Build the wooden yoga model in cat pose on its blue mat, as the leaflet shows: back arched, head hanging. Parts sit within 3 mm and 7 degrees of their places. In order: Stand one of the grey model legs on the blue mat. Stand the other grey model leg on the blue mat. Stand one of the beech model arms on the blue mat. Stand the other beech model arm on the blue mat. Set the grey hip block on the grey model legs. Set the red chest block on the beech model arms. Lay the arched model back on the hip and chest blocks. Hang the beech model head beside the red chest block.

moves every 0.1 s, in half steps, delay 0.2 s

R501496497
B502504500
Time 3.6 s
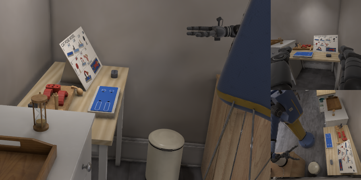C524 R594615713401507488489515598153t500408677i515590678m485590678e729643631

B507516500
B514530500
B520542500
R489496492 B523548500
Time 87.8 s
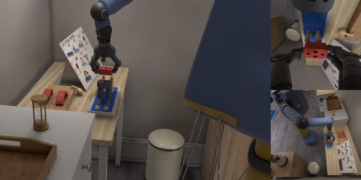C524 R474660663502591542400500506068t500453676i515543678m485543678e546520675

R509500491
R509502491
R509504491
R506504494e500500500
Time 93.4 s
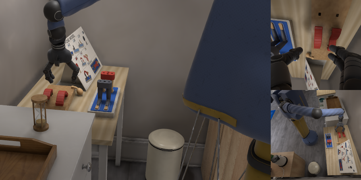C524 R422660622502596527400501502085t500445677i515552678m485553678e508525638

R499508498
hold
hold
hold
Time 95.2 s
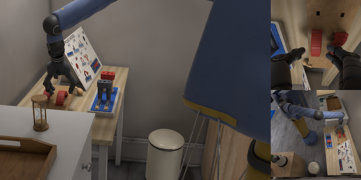C524 R423678624502596526400501503066t500455677i515543678m485544679e507537637

Rt500505500i500495500m500494500e496512497
Rt500505500i500495500m500494500
Rt500505500i500495500m500494500
R501496497t500505500i500495500m500494500
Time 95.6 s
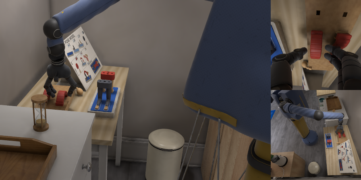C524 R422680624502596526400501503052t500462677i515536678m485537679e506538637

Rt500505500i500495500m500494500
Rt500505500i500495500m500494500
Rt500505500i500495500m500494500
Rt500505500i500495500m500494500
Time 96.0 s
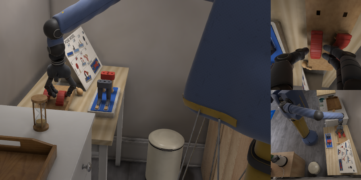C524 R422680624502596526400501503040t500468677i515531678m485529679e506538637

Rt500505500i500495500m500494500
Rt500501500i500495500m500499499
Rt500501500i500499500m500497499
Rt500509497i500494498m500492497
Rt500517494i500489496m500486496
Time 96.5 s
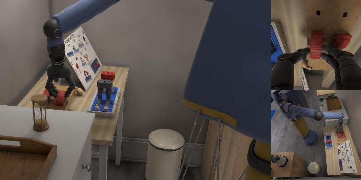C524 R422680624502596526400501503033t500471677i515526678m485526678e506538637

Rt500522492i500485495m500483495
hold
R501494497i500485495m500483494
R501482497
R504468498
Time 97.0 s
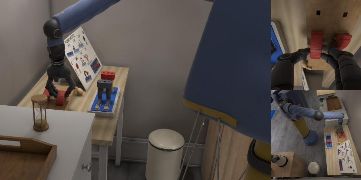C524 R422679624502596526400501503031t500473676i515526678m485525678e506538637

R512452501
R523442506
R550436516e534450543
R575438525500502500500
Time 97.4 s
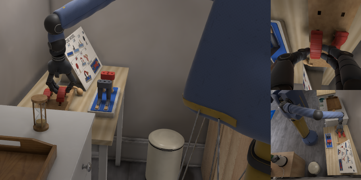C524 R425671625501596527400501502031t500473676i515526678m485525678e509532641

R590440531
R591442530499502498500
R589442530e563456559
R588442528499504498500e566454555
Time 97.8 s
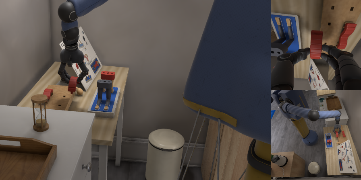C524 R442659631500596527400500503031t500473676i515526678m485525678e522520655

R588440528e570454553
R590440529e573458552
R590442529e577458550
R583450528499502498500
